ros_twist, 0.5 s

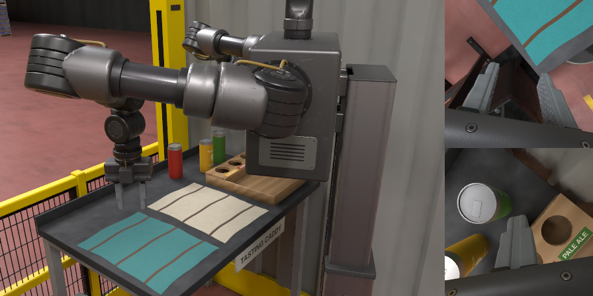R 342 -690 982, 18 -33 -93, -89 -46 -1, 0. L 430 121 1026, 0 0 -100, -97 -26 0, 45. Base. Camera -8 970 1537, 22 -91 -36, -97 -23 0

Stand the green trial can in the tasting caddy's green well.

right_twist: {linear: {x: 0.083, y: -0.021, z: -0.005}, angular: {x: 0.00, y: 0.00, z: 0.00}}
right_gripper: {position: 0.068}
left_twist: {linear: {x: 0.000, y: 0.000, z: 0.000}, angular: {x: 0.00, y: 0.00, z: 0.00}}
left_gripper: {position: 0.045}
cmd_vel: {linear: {x: 0.000, y: 0.000}, angular: {z: 0.000}}
